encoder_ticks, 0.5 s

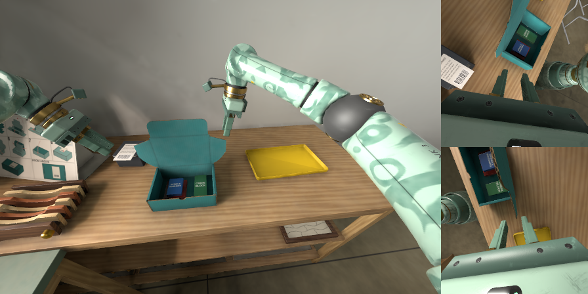R joints 103 18 -78 60 137 -120 -2, 605 -107 235, -3 18 -98, 100 -6 -4, 30. L joints 89 50 -62 77 145 -113 -11, 567 268 235, 2 -55 -84, -97 -20 11, 29. Torso joints 291. Base. Head -10 39. Camera 171 -13 517, 76 -13 -63, -17 -99 0
3223,2255,1155,2732,3605,682,2026,30,3066,2616,1341,2921,3699,767,1925,29,291,0,0,2048,1938,2492

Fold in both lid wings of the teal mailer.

3225,2258,1154,2741,3600,686,2032,30,3102,2413,1374,2532,3736,628,1658,29,291,0,0,2048,1938,2492
